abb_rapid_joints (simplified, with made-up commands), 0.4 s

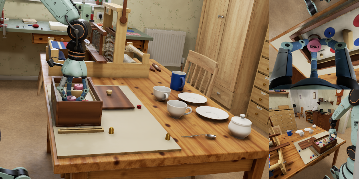R joints 28 -3 127 5 49 -57, 274 -154 107, -7 0 -100, 90 43 -7, 36, tips 0 -26 146, 23 13 146, -23 13 146. Torso joints 114. Base. Camera -51 -1200 524, 47 83 -31, 88 -45 12
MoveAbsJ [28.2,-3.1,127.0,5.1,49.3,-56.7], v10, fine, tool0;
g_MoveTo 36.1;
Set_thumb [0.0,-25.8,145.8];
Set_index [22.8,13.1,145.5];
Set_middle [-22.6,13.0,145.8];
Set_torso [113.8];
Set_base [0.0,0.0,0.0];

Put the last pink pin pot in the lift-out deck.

MoveAbsJ [28.2,-2.6,127.4,5.4,48.3,-56.9], v20, fine, tool0;
g_MoveTo 21.2;
Set_thumb [0.0,-13.1,141.0];
Set_index [7.2,4.2,138.6];
Set_middle [-6.4,2.3,137.8];
Set_base [-0.1,0.0,0.0];
